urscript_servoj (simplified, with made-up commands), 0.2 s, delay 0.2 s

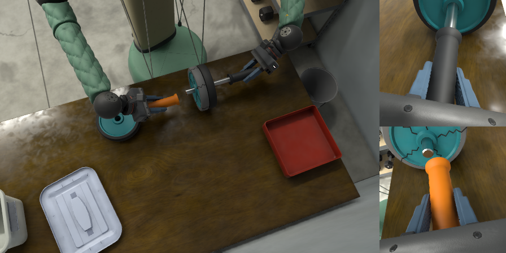R joints -16 21 12 106 77 -82 99, 517 -339 80, 24 78 -57, 96 -29 0, 34. L joints 18 31 -48 97 -96 54 -91, 604 -11 76, -4 -83 -56, -90 28 -34, 34. Torso joints 901. Base. Camera 891 -505 1039, -24 20 -95, 59 81 2
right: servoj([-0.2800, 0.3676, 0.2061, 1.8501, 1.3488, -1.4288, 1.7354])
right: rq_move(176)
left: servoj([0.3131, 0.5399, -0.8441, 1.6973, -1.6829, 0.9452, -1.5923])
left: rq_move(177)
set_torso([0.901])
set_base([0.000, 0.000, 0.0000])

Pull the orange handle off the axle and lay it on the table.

right: servoj([-0.0943, 0.3738, 0.1408, 1.6615, 1.3453, -1.4269, 1.7100])
right: rq_move(198)
left: servoj([0.3140, 0.5785, -0.8213, 1.6876, -1.6337, 0.9633, -1.6381])
left: rq_move(200)
set_base([0.000, 0.000, -0.0004])
